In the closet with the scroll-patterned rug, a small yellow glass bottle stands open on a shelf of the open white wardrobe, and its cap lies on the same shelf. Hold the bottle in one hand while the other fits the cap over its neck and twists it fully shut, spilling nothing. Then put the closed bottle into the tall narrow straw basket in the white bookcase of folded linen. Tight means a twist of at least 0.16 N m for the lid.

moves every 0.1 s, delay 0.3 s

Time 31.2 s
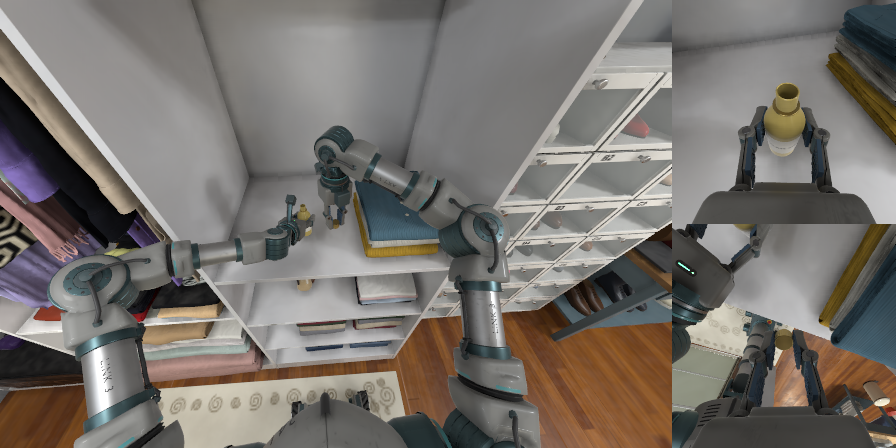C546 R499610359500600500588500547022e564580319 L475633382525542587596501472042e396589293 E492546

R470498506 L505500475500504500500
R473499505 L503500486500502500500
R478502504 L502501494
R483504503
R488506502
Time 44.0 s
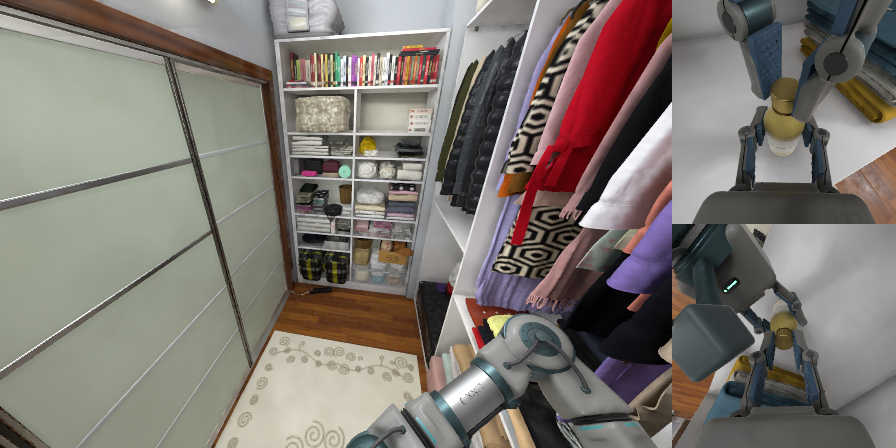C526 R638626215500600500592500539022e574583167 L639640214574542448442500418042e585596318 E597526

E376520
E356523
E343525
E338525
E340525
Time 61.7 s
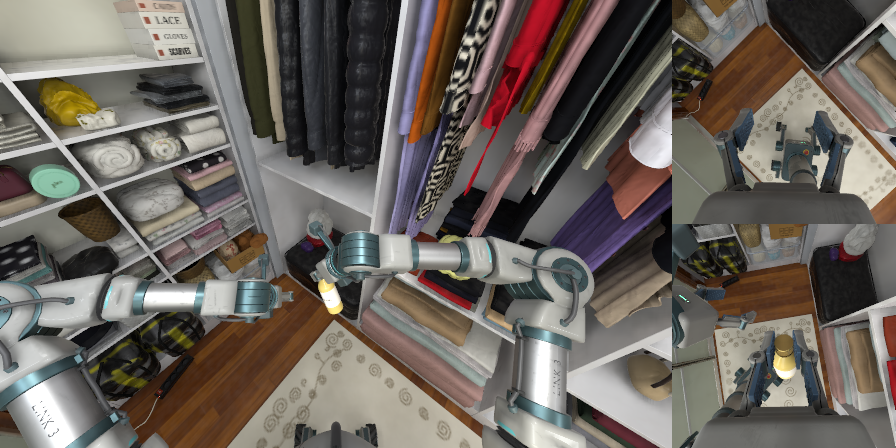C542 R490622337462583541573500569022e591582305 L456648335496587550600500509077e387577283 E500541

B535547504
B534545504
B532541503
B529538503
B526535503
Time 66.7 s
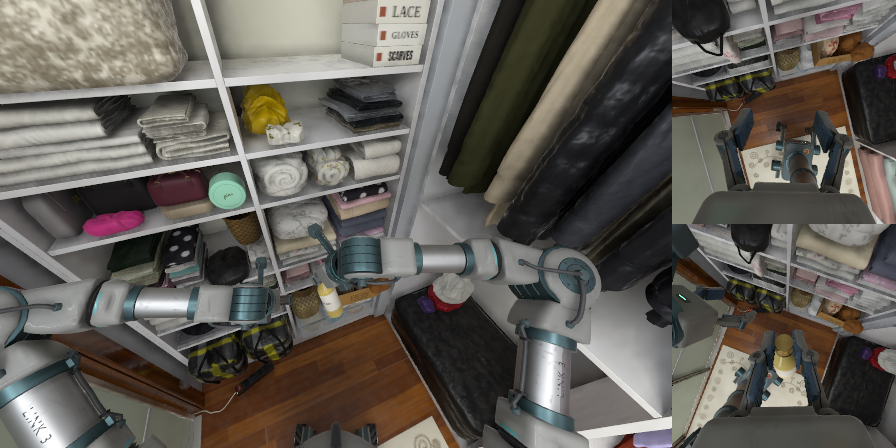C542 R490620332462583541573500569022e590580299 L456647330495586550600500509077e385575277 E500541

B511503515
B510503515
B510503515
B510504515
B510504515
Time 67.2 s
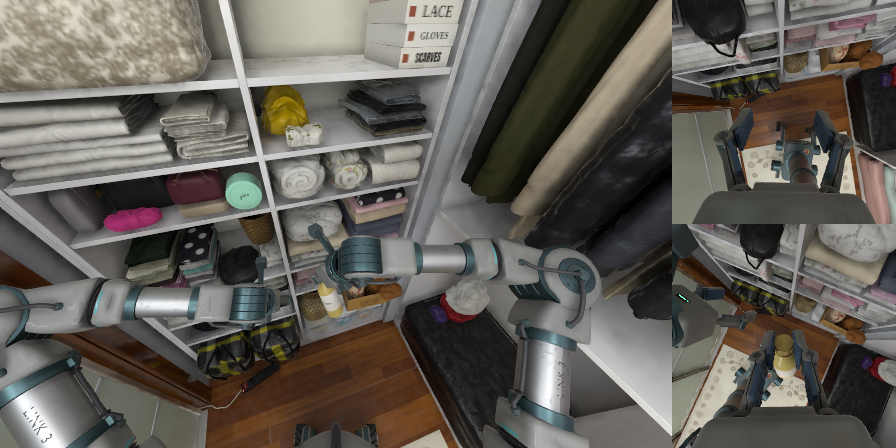C542 R490621332462583541573500569022e591580298 L456647330496587550600500509077e386575276 E500541

B510503514
B510503514
B509503514
B509503513
B509503513
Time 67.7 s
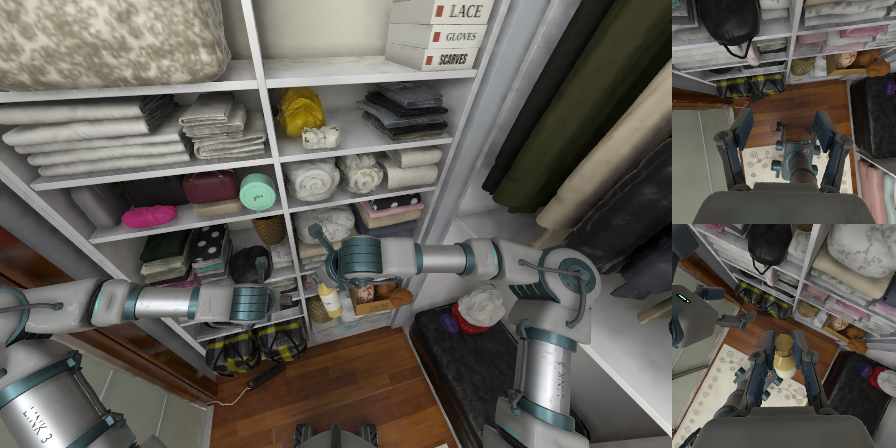C542 R490621332462583541573500569022e591580298 L456647330496587550600500509077e386575276 E500541

B509503513
B508503512
B508503511
B507502511
B507502511
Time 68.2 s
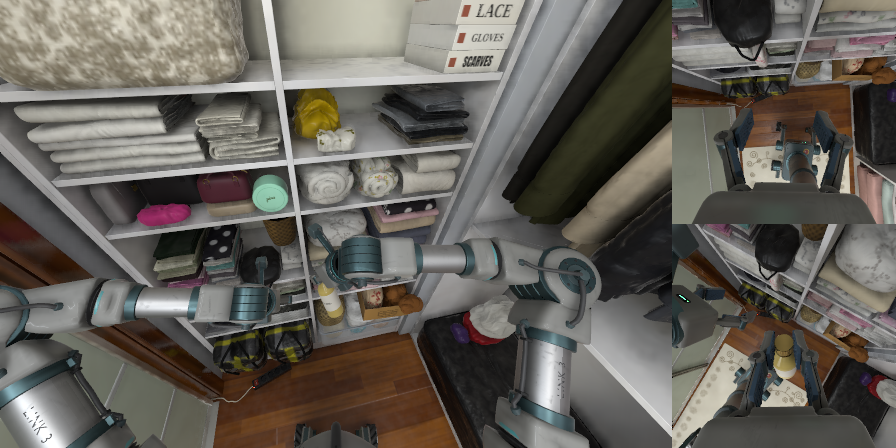C542 R490621332462583541573500569022e591580298 L456647330496587550600500509077e386575276 E500541

B507502510
B506502509
B505502508
B505502507
B505501507
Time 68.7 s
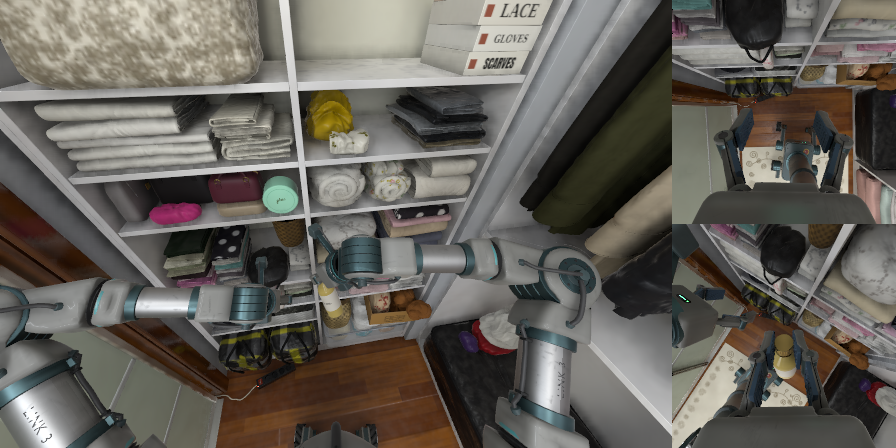C542 R490621332462583541573500569022e591580298 L456647330496587550600500509077e386575276 E500541

B504501506
B503501505
B503501504
B503501503
B502501503
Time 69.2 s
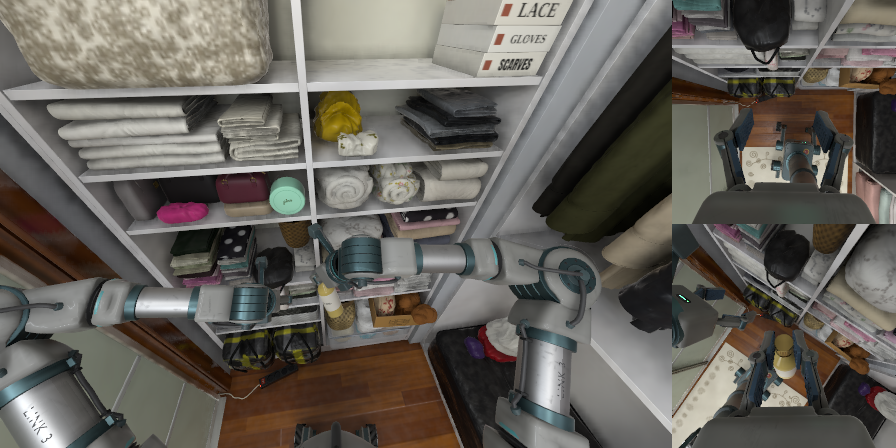C542 R491621332462583541573500569022e591580298 L456647330496587550600500509077e386575276 E500541

hold
hold
B505501507
B516505523
B526510539
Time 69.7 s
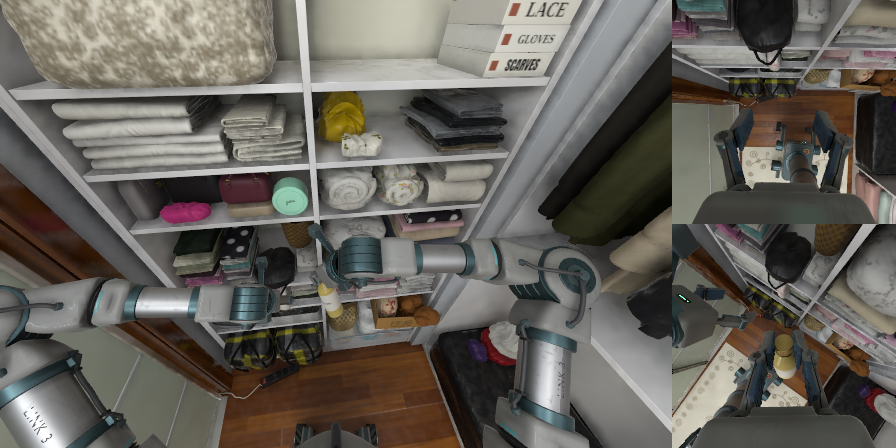C542 R491621332462583541573500569022e591580298 L456647330496587550600500509077e386575276 E500541

B532512547
B530511544
B522508532
B510503515
hold
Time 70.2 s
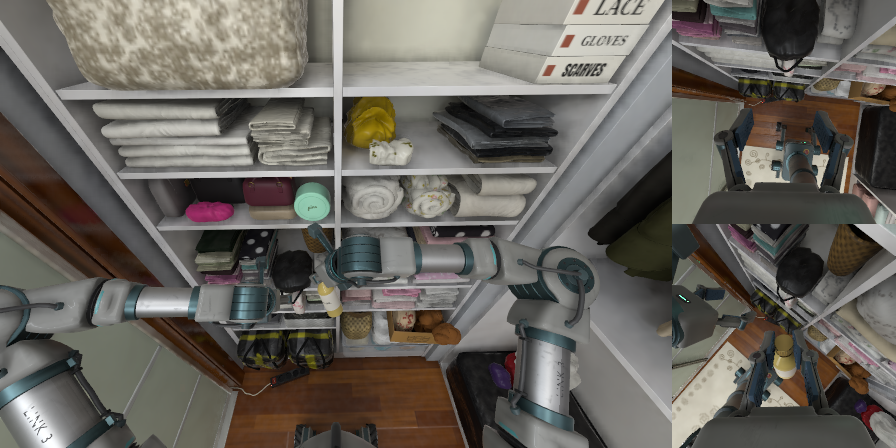C543 R490621332462583540573500569022e589580297 L455648330495587549600500509077e385575274 E500541

hold
hold
hold
hold
hold
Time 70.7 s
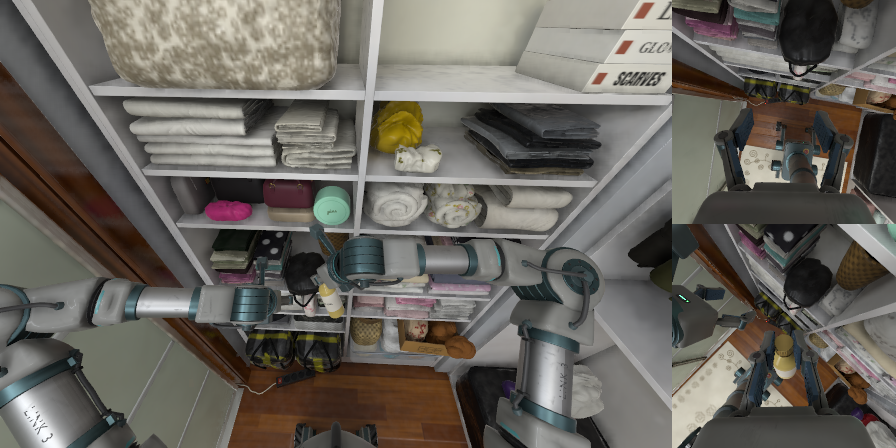C542 R492620332462583541573499569022e592580299 L457647330495586550600500509077e388574278 E500541

hold
hold
hold
R502501499 L501501499
hold
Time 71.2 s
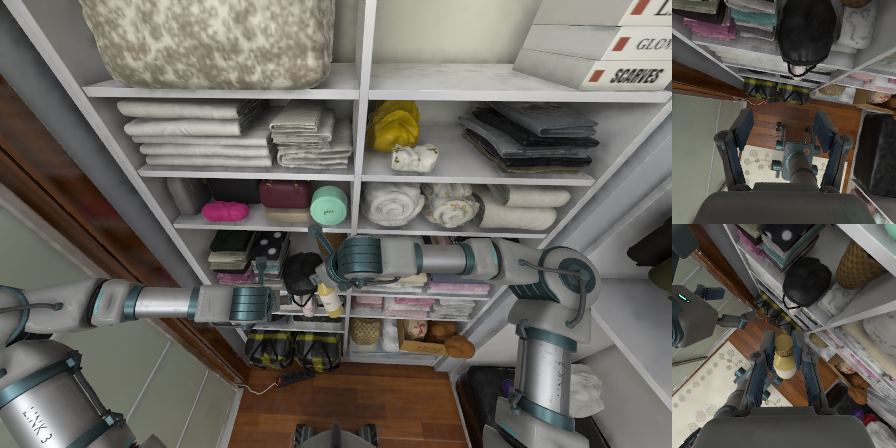C542 R490621332462583541573500569022e591580299 L456647330496587550600500509077e386575276 E500541

hold
hold
hold
hold
R500502500504501500500 L497499499500500503500
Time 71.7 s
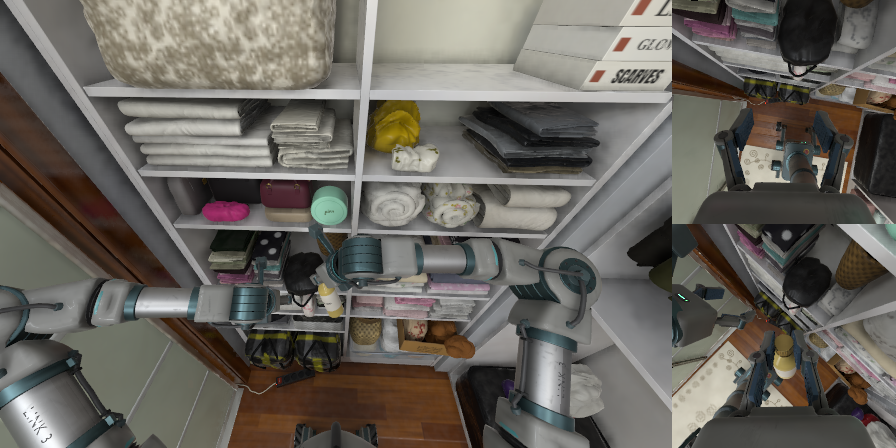C542 R491621332462583541573500569022e591580299 L456647330495587550600500509077e386575276 E500541

R499505502508503500500 L492496499500500506500
R498507504512504500500 L485493498501500510500
R497508506515505500500 L479491498501500514500
R496509506517505500500 L476489499501500516500e505501507
R496509506517505500500 L474488500501500517500e504504508
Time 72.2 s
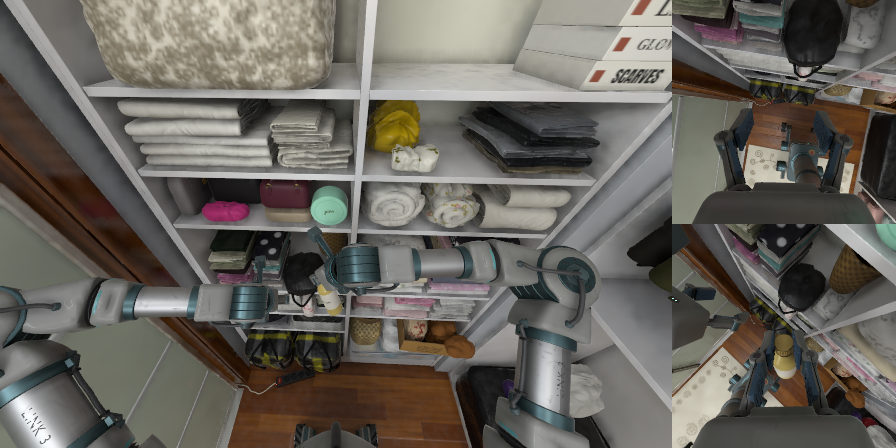C542 R490623334463578551575492566022e589579298 L452646330488586550599509509077e386574275 E500541

R496509507517506500500 L473489500500499518500
R496509506517506499500 L473488499500499518500e506501508
R496509506517505498500 L474487499501500518500e502506509
R496508507516504496500 L474488499501500518500
R495508508514503492500 L474488499501499518500
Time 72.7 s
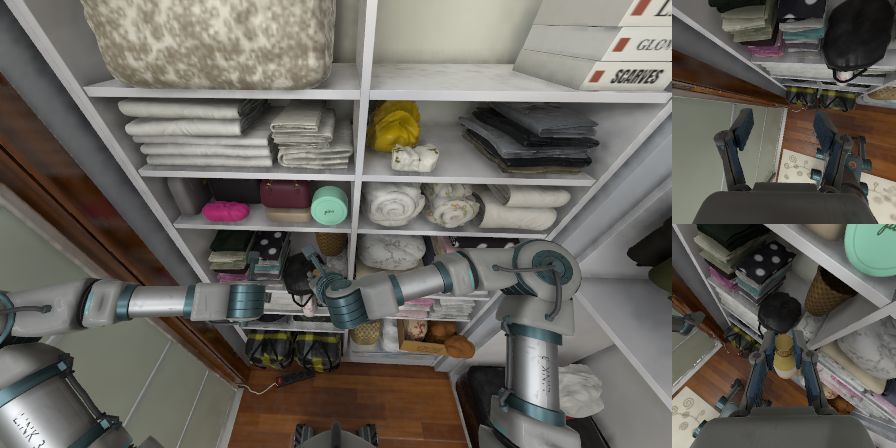C542 R487628339470557577581473552022e581578301 L437639331462577551592539509077e386573273 E500541

R494507509512503489500 L477489499501499517500
R494507509512503487500 L484492498501500512500
R494507510512502487500 L490495498501500508500
R494507510511502487500 L496497498
R495507509511502486500
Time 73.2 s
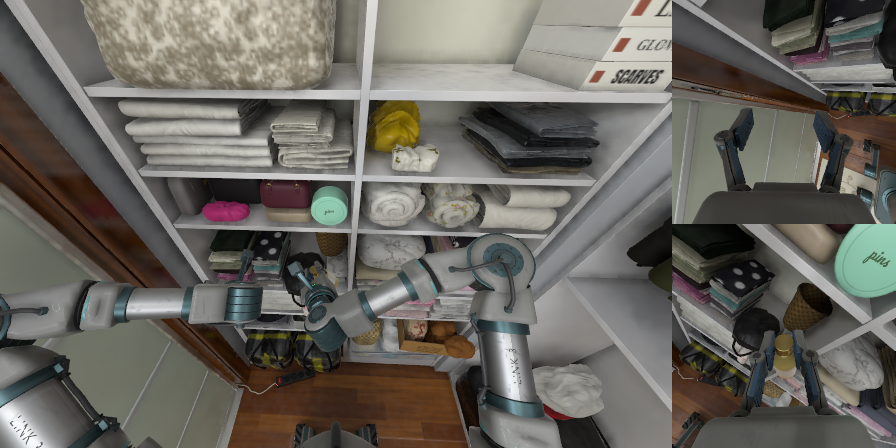C542 R484632345483538591577448537022e565577304 L424634331442562552577563510077e386572272 E500541

R495507509511502486500
R494506510511502487500
R494506510511502486500
R495506511510502486500
R496505515508502485500
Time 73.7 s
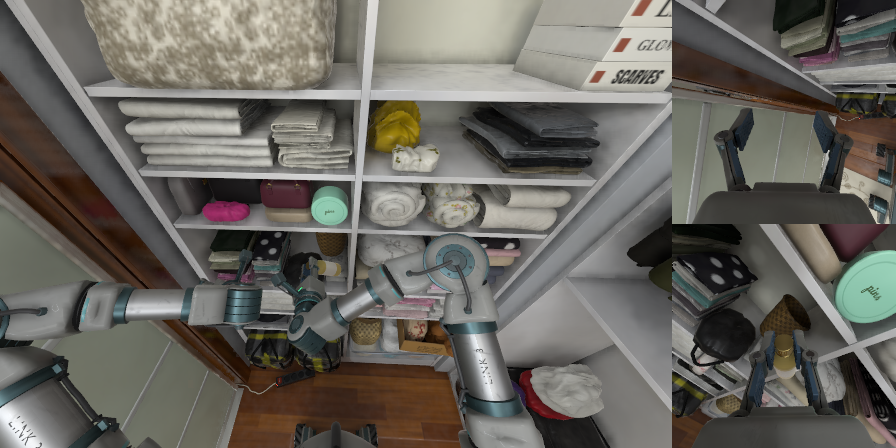C542 R480636352493521598561423520022e549578304 L423633331439560552574566510077e386572272 E500541

R496505518505502483500
R496504519504502483500
R497504519504502483500
R497504519504502483500e487518505
R497504518504502483500e492523509
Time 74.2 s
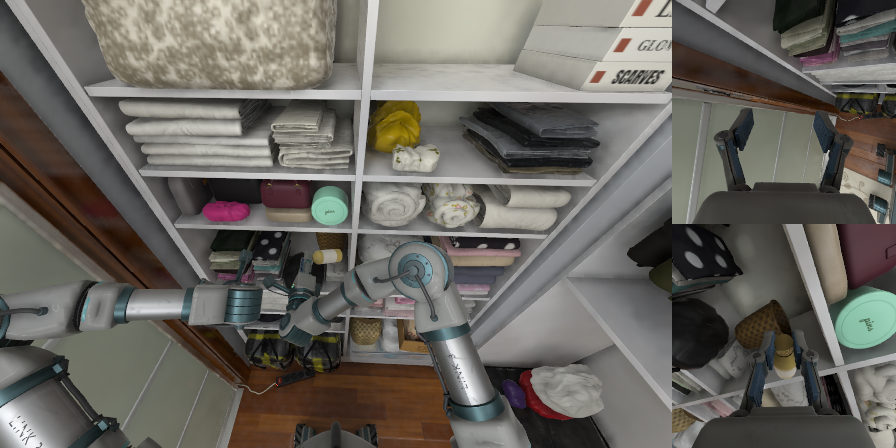C542 R477639362501507600535407507022e536580302 L423633331439560552574566510077e387572272 E500541

R498504514503502486500e495523510
R499502510502501490500e497519508
R500501504
R501500499500500499500
hold
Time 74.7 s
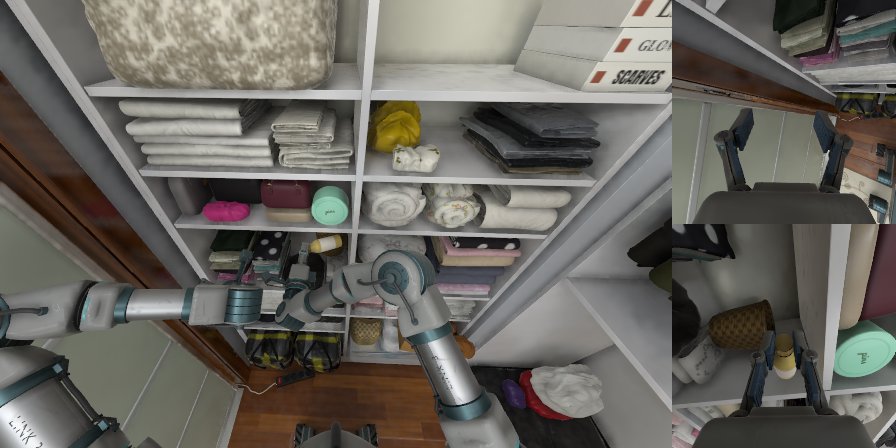C542 R475641372506500600508400500022e532586303 L423633331439560552574566510077e387571272 E500541

hold
hold
hold
R503500498
R504500498
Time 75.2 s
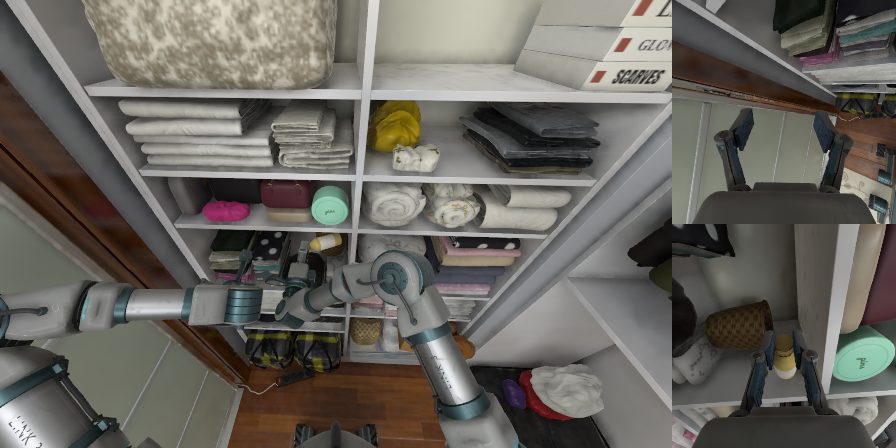C542 R475640372506500600507400500022e532586304 L423633331439560552574566510077e387571272 E500541

hold
hold
hold
R500501506501500499500
R500502515501501499500
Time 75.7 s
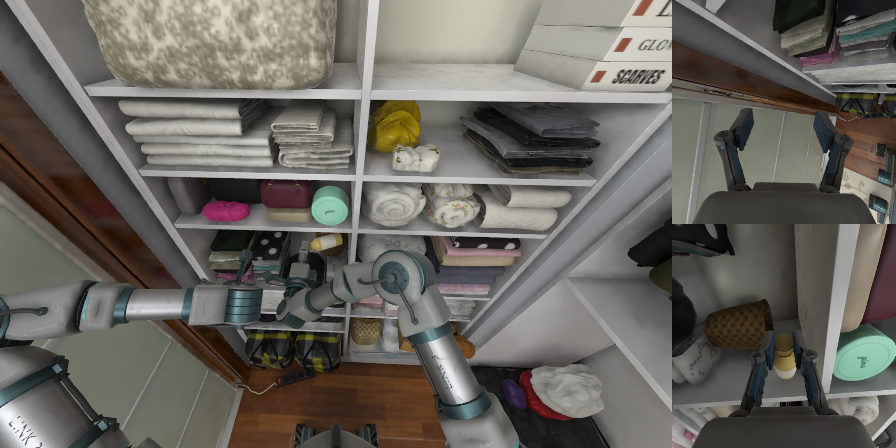C542 R476640372506500600507400500022e532586304 L423633331439560552574566510077e387571272 E500541

R499502525500501498500e500523510
R499502532e505531514
R501503535500500499500e503531512
R501503535500500498500e496531509
R501501533500500499500
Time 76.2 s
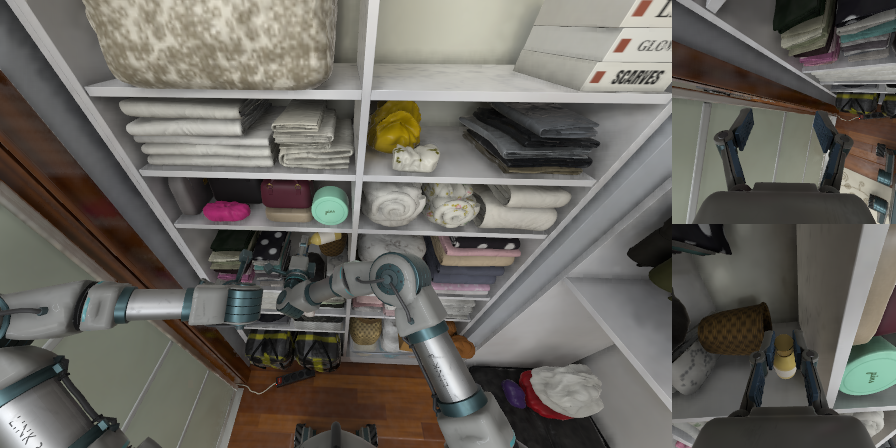C542 R475641383507500600505400500022e533592307 L423633331439560552574566511077e387571272 E500541

R501500531500500501500
R502499529501500502500
R504500527501500504500
R506500518501499508500
R507499508501499512500
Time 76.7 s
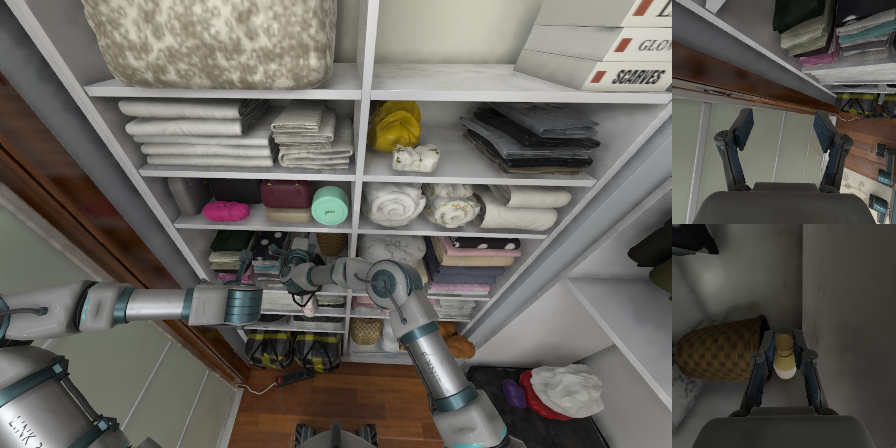C542 R474642403508500600506400499022e530602309 L423633331439560552574566510077e387571272 E500541

R509499502501500516500
R510500499502500517500
R509501499502500517500
R509501499502500518500
R509501499502500518500
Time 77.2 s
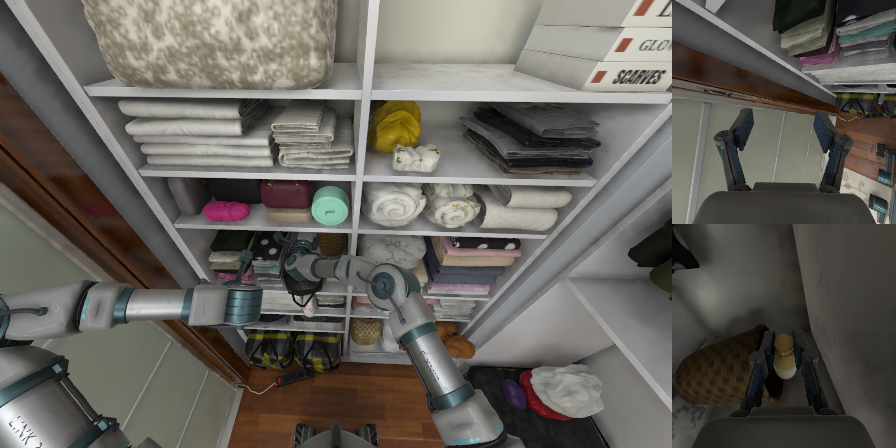C542 R477642409508500600530405498022e533606310 L423633331439560552574566510077e387571272 E500541

R509501498502499517500
R511501498502500517500
R511501498502500518500
R512502498501500518500
R511502497501499517500e502512502
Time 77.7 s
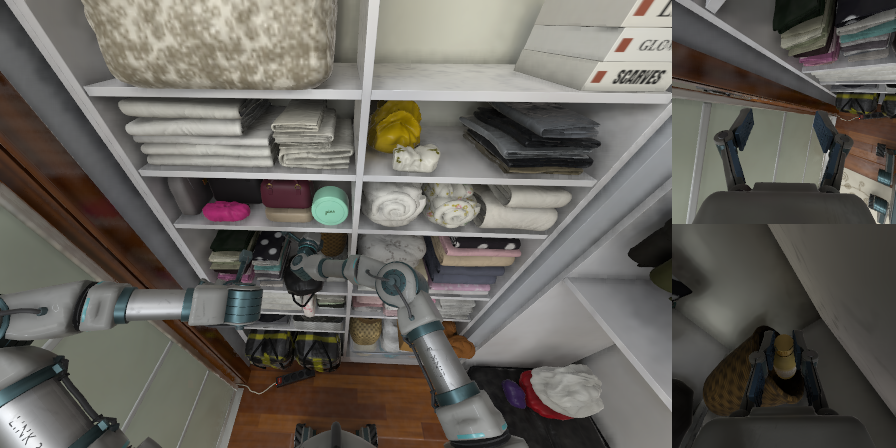C542 R481643410508500600560421495022e539608312 L423633331439560552574566510077e387571272 E500541

R512501497502500517500e499510501
R511501497502500518500e498510501
R512501498501500518500e498510502
R512501499501500517500e501510501
R512501500500501517500e500511501
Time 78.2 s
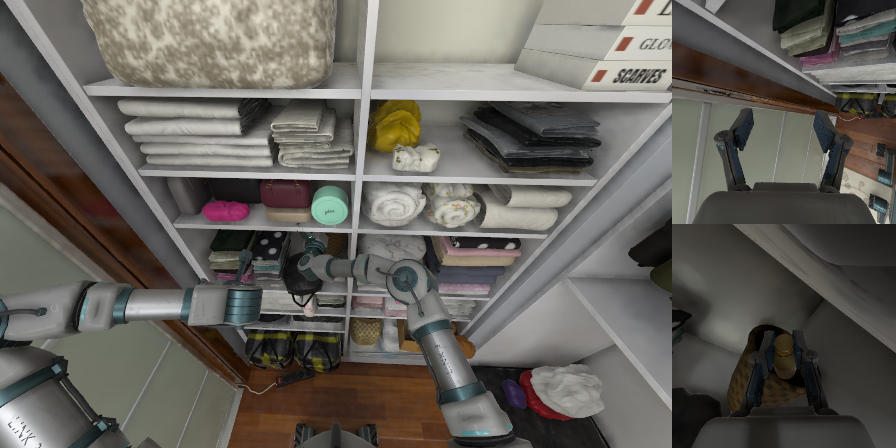C542 R486644410507500600584446494022e544607313 L423633331439560552574566510077e387571272 E500541

R513501500499501517500e501511502
R513501500499500518500e503512503
R512501500499500518500e505512502
R512503502498500515500e503513502
R510505504496499513500
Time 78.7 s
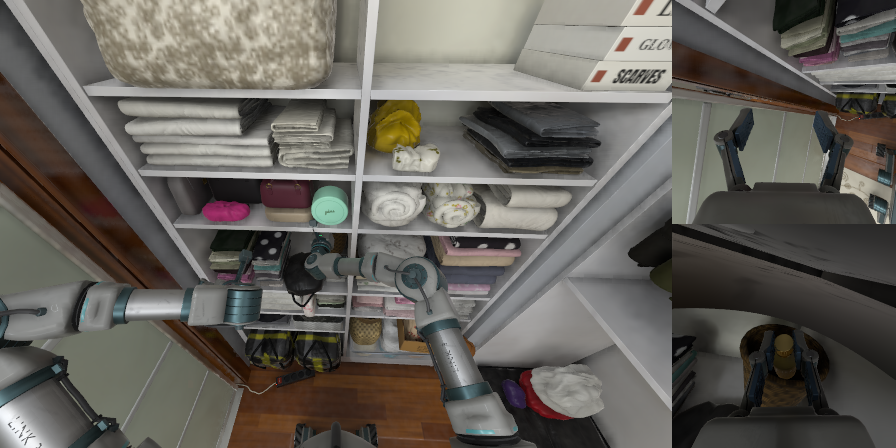C542 R492644411508503600597478493022e550606314 L423633331439560552574566511077e387571272 E500541

R507506504495498510500
R505505502495498506500
hold
hold
R501500497500500500500
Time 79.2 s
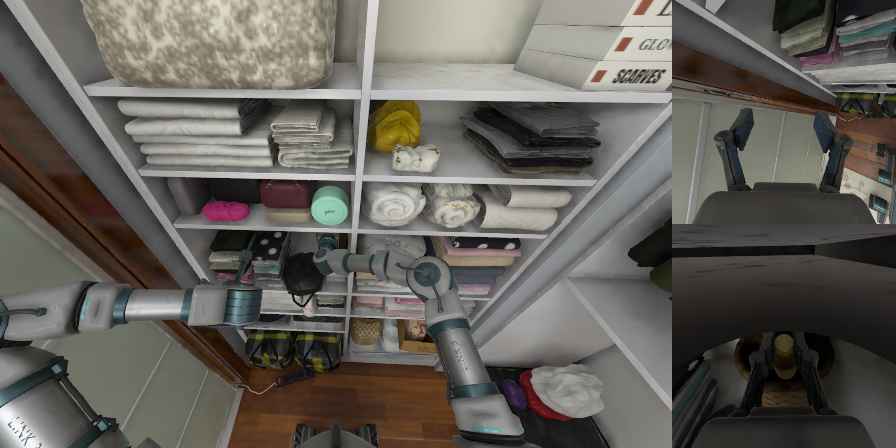C542 R496647414504513599600499496022e555607314 L423633331439560552574566510077e386571271 E500541

hold
hold
R502502502498500501500
R503505506495500501500
R503508510493500500500
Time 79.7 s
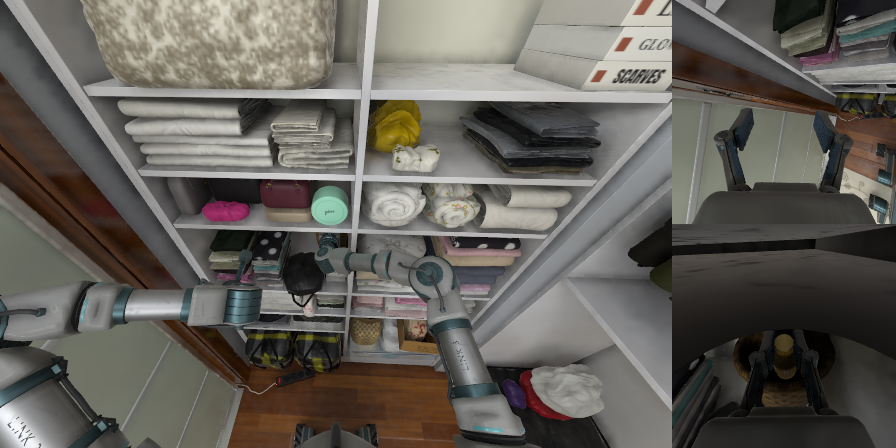C542 R496647414504514599600500496022e556606315 L423633331439560552574566510077e386572271 E500541

R503511511491500500500
R503513509491500500500
R503512505493500500500
R502510501495500500500
R502508499497500500500
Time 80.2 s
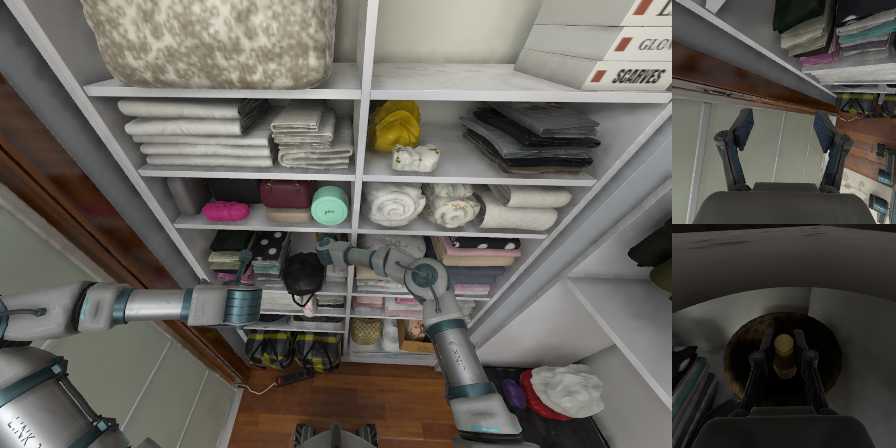C542 R497652420504527596600500496022e553609315 L423633331439560552574566510077e386572271 E500541

hold
R503501497
hold
R502500497
hold
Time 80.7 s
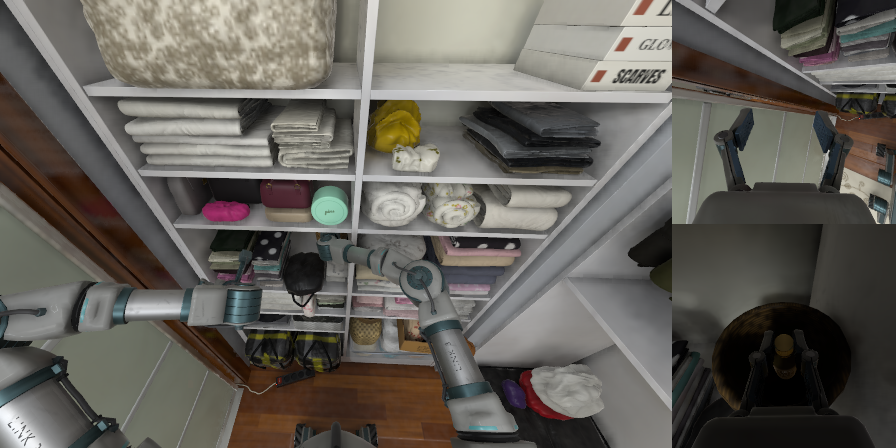C542 R497655422504532595600500496022e551611315 L423633331439560552574566510077e386572271 E500541

hold
hold
R502500496499500501514
hold
R503500496500500500500
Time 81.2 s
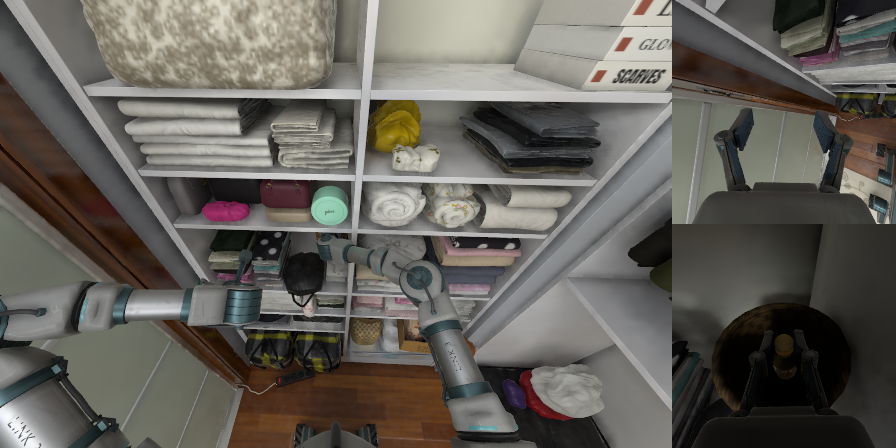C542 R497655422504532595600500496022e551611315 L423633331439560552574566510077e386572271 E500541

hold
hold
R501498493501500500500
R501494488502500500500
R501489482503500500500
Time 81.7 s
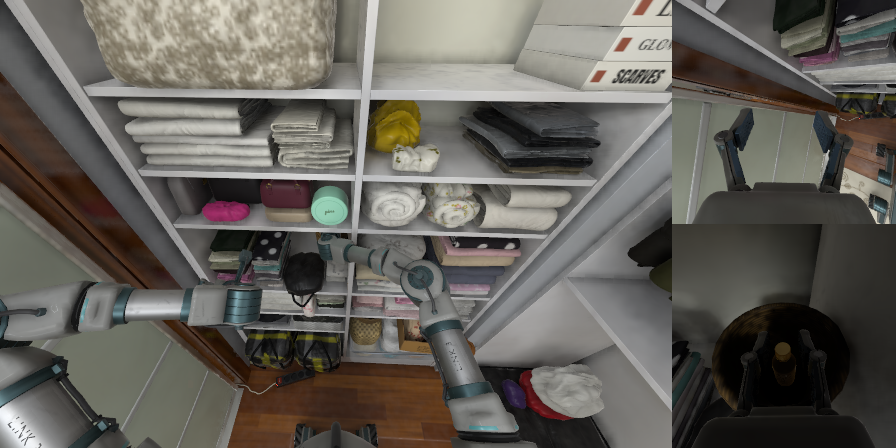C542 R497655422504533594600500496036e552610315 L423633331439560552574566510077e386572272 E500541

R501486476504500500500
R501483472505500499500
R500483469505500499500
R500484463506501500500
R499486457505501500500
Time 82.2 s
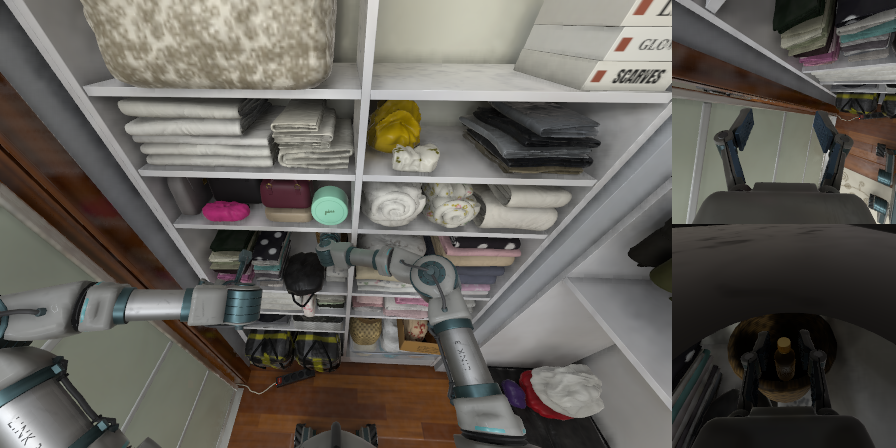C542 R496648412503526596600500497036e558604314 L423633331439560552574566510077e386572272 E500541

R499487452
R499487448498500500500
R499486447493500500500
R499485448489501501500
R499481457484502501500
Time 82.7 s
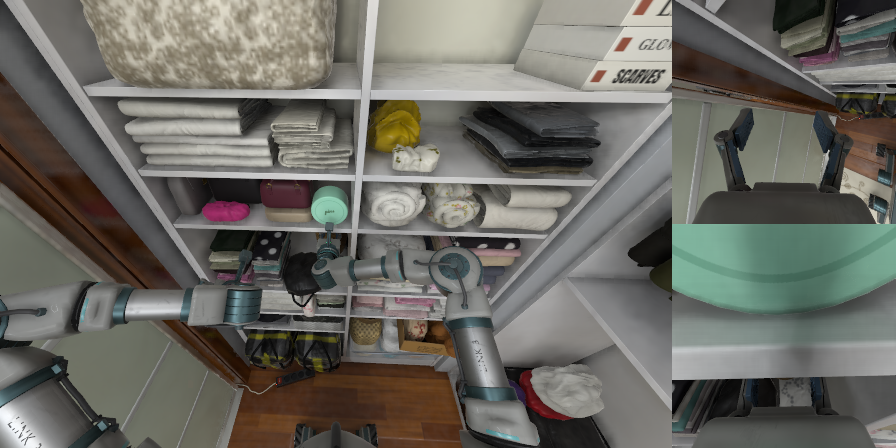C542 R496640388503521598600500497036e564593311 L423633331439560552574566510077e386572272 E500541

R500477468480501500500
R500474473477500501500
R500473475475501501500
R500472476475501501500
R499473476476500501500
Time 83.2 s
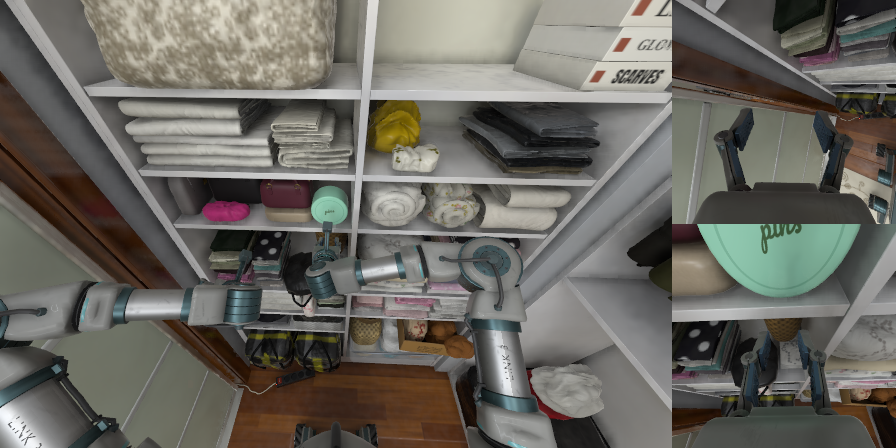C542 R495628367503550586600500496036e570580305 L423633331439560552574566511077e386572272 E500541

R499478480479499501500
R499484485485500501500
R500492491492500501500
hold
hold
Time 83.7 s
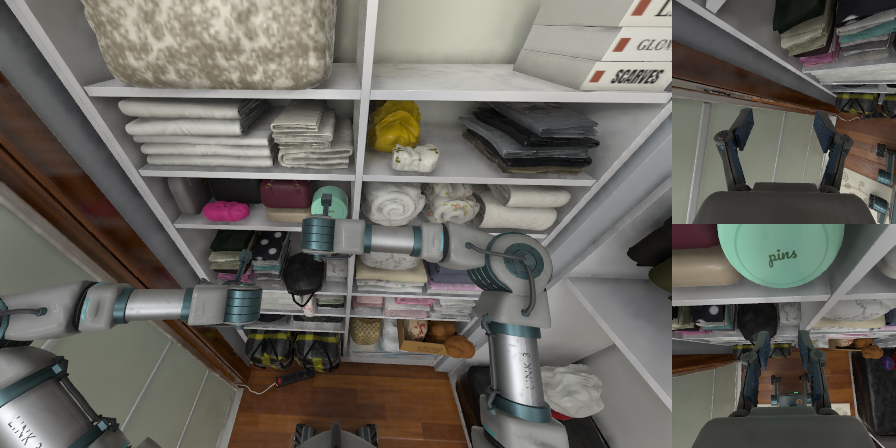C542 R494615357503580561600499496036e571574301 L423633331439560552574566511077e386572272 E500541

hold
hold
hold
hold
hold
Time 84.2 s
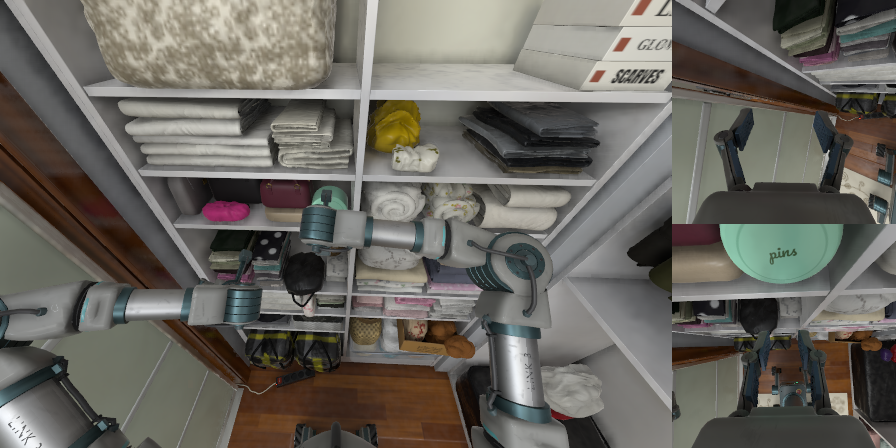C542 R494614357502581559600500496036e571574301 L423633331439560552574566510077e386572272 E500541

hold
hold
hold
hold
hold
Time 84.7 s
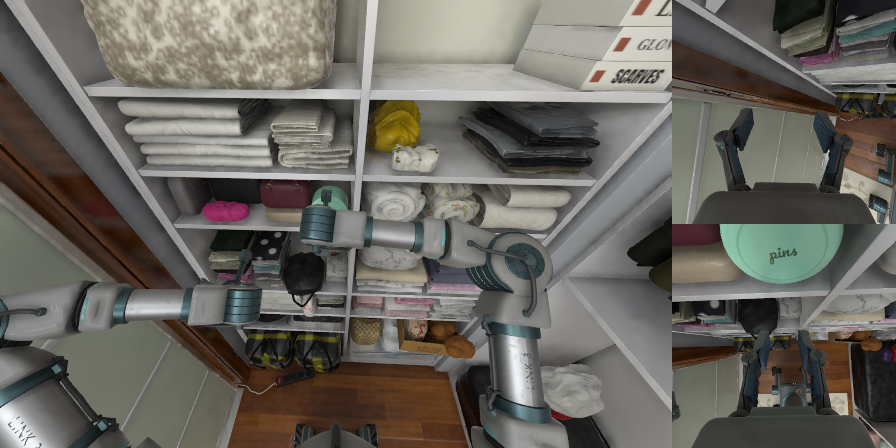C542 R494614357502581559600500496036e571574301 L423633331439560552574566510077e386572272 E500541

done
